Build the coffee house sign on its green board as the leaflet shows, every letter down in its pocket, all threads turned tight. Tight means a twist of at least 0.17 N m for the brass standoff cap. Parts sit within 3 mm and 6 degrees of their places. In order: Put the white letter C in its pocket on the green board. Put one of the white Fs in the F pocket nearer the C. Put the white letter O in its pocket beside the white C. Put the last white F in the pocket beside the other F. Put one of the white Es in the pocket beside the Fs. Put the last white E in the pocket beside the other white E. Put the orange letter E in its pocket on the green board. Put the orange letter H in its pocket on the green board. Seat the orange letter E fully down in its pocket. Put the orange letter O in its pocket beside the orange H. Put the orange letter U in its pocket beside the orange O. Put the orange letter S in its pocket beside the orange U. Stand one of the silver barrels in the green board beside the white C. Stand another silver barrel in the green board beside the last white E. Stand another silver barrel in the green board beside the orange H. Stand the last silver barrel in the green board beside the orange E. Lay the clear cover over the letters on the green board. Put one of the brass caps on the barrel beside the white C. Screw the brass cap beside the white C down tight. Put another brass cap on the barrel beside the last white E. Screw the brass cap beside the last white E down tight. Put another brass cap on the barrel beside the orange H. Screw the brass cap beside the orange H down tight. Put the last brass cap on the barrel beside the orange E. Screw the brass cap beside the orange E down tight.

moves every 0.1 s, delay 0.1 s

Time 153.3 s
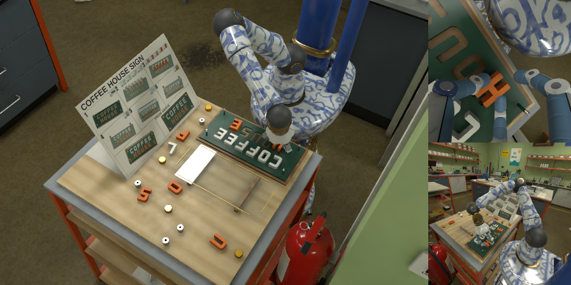C551 R561787483518591538598486488036t500477646i527515647m481513646e514699526

R500499499499500499500
R501499498498499498500
hold
R500500500
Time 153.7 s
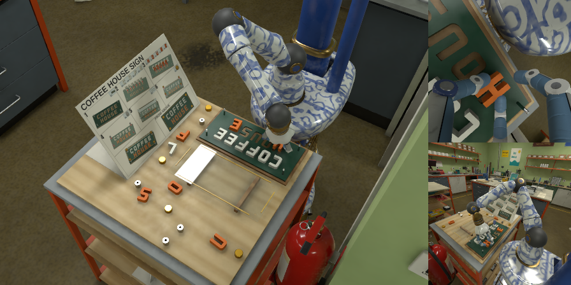C551 R561786483519591537598484489036t500477646i527515647m481513646e514700527

R500502500
R500503500
R500503500
R500503500
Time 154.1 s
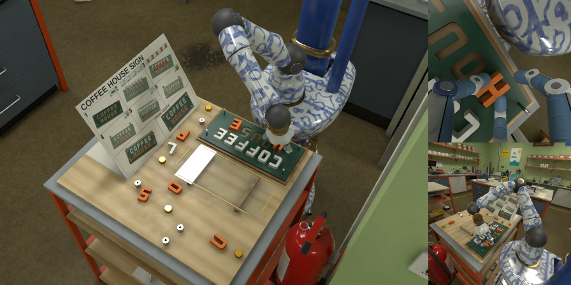C551 R561787483519591537598484489036t500477646i527515647m481513646e513700527

R500502500
R500500500
hold
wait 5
R500499500
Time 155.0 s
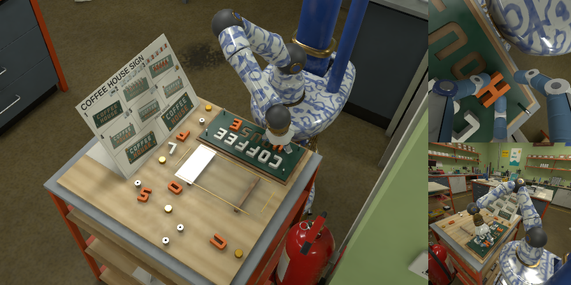C551 R561788483519591537598484489036t500477646i527515647m481513646e513700526

R500498500
R499498499
R498498497
R497499496
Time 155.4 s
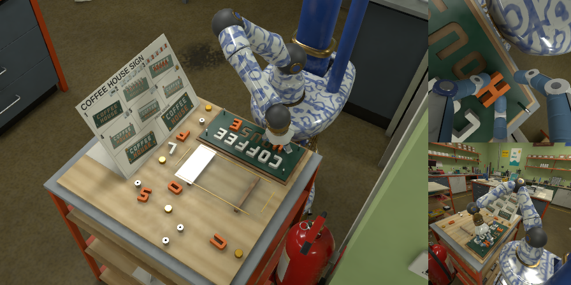C551 R561787482519591537598484489036t500477646i527515647m481513646e513700526

hold
hold
R500502500
R500504500
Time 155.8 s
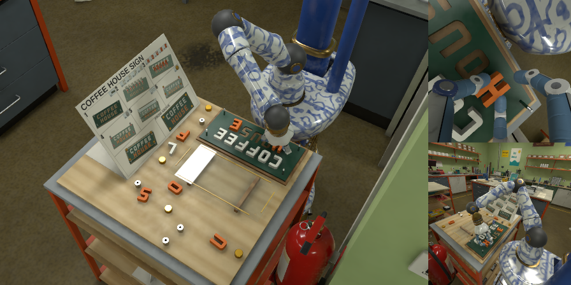C551 R560787482519591537598484489036t500477646i527515647m481513646e513701526

R500504500
R500503500
hold
hold
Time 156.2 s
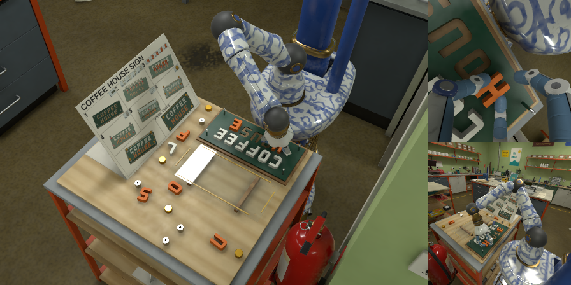C551 R560789481519591537598484489036t500477646i527515647m481513646e513701525

Rt500500501m500499501
Rt500500501
Rt500500499m500500499
Rt500500499i501501500m500500499
Rt500499499i502501500m499500499
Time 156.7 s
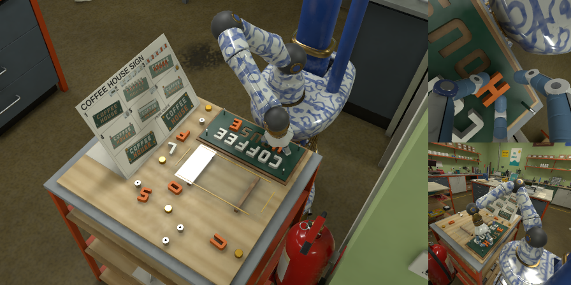C551 R560789481519591537598484489038t500475647i527515647m480514646e513701525

Rm499500500
Rt500499500i499500500m499500500
R501499500i498499500m499500500
Ri497498500
hold
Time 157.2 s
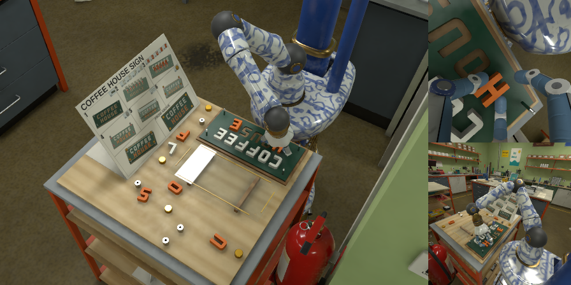C551 R560789481519591537598484489039t500474646i527516647m478514646e513701525

hold
R500499500
R500498500t500498500m498500500
R499493500
R498485501500502501500t500498500m497500501
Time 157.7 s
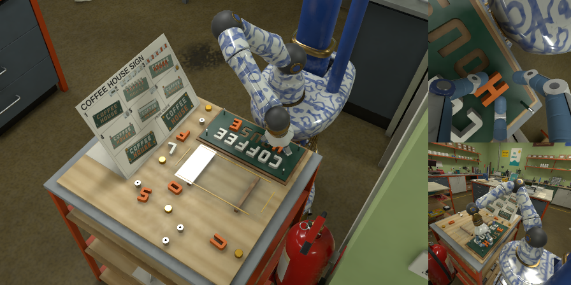C551 R560788481519591537598484489039t500473646i525514647m477514646e513701525

R493483505502510504500
R486486509505520508500t500499500
R481491513506527511500
R478495515507531512500
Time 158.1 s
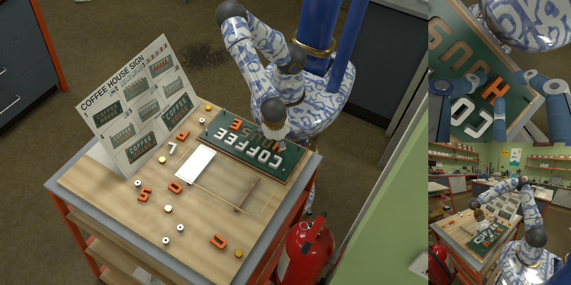C551 R556781484519591536594493468042t500471646i525514647m475514647e516696531

R477497516508533513500
R476497516508533513500
R477497516508533513500
R477498516509533513500
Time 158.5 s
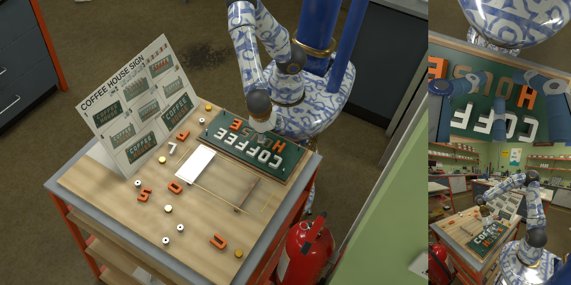C551 R546780491520591536566514427042t500471646i525514647m475514647e523687540

R477498515509533513500e521486506
R476498515508532513500e521487505
R477497516508532513500
R476497516508532514500
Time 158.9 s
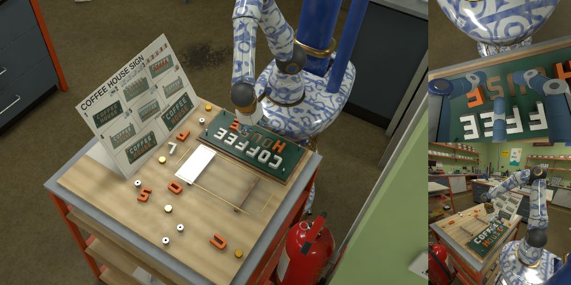C551 R536779498521591537519533408042t500471646i525514647m475514647e532681544

R478498514508530513500
R481499512507527511500
R485503510506521509500
R490506508504515506500
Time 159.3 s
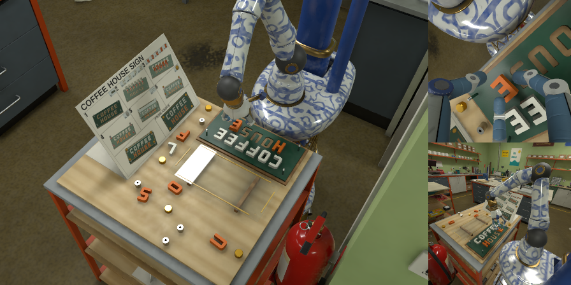C551 R526778504521590537471542414042t500471646i525514647m475514647e537678545

R495506504502508503500
hold
R500500500
hold
hold
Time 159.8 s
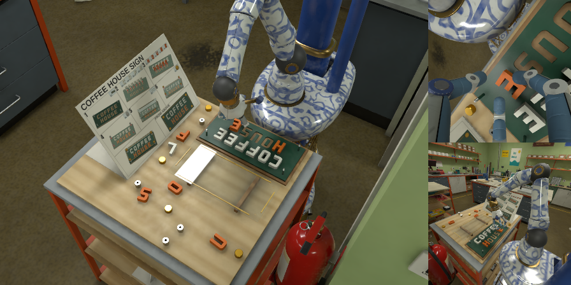C551 R524780505521590537461543419042t500471646i525514647m475514647e536679545

R500506501500500501500e500500497
R500513501e496502496
R500515501
R499513501499500500500
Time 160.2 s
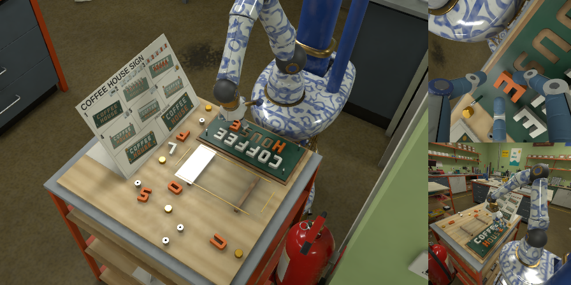C551 R524784506520590537460543419042t500471646i525514647m475514647e535679544

R500508500
hold
hold
R500500500
Ri497498500m504498500
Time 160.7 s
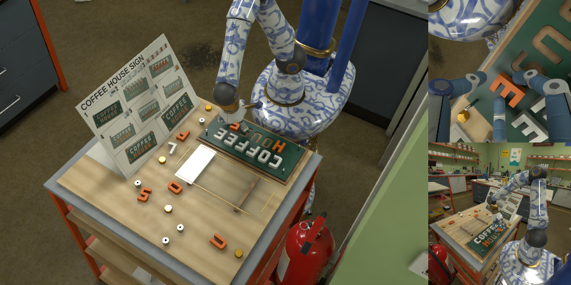C551 R524787506520591537460542418042t500471646i525514647m475514647e533681544

Ri493496500m507496500
hold
hold
hold
Ri496498499m504499499
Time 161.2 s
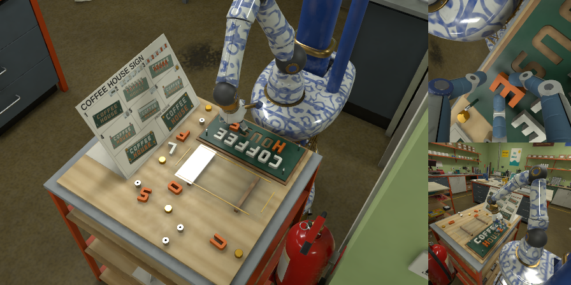C551 R524787506520591537460542418034t500471646i520511647m480511647e533681544

Ri494498498m505499498
Ri493498498m506499498
Ri492498497m507499497
Ri491499497m508499497
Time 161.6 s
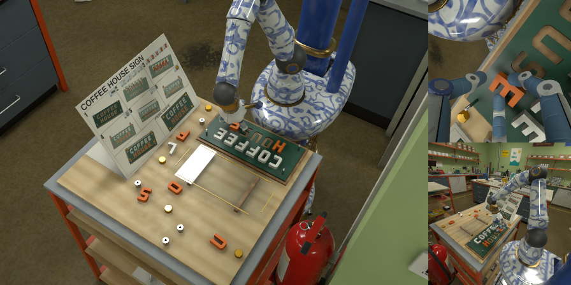C551 R524787506520591537460542418032t500471646i519510647m481510647e533681544

Ri491499497m509500497
hold
hold
R500494499500503501500
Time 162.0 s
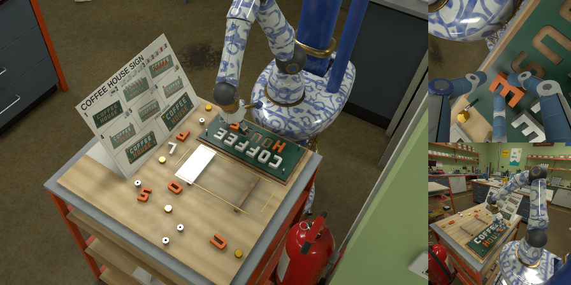C551 R524787506520591537460542418032t500471646i519510647m481511647e533681544

R499490498500507501500
R499496499501509501500
R499504499501508501500
R499505499501505501500
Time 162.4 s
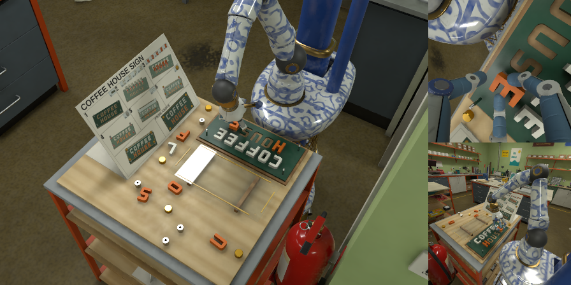C551 R524785505522591535453542422032t500471646i519510647m481511647e534680544

R500502500500502501500
R500500500
hold
hold
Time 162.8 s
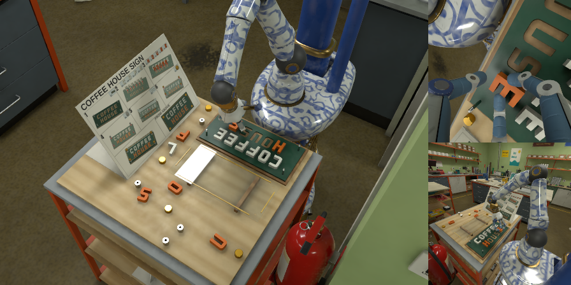C551 R524786505523591534449541425032t500471646i519510647m481511647e533680544

R500500501
R500500502500501501500
hold
hold
R500502500
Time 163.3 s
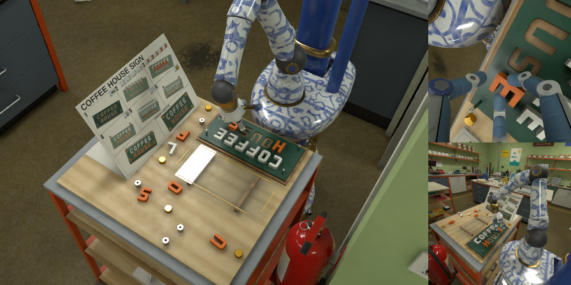C551 R524786505522591534448541425032t500471646i519510647m481511647e534680544

R500503500
R500504500
R500503500
R500502500
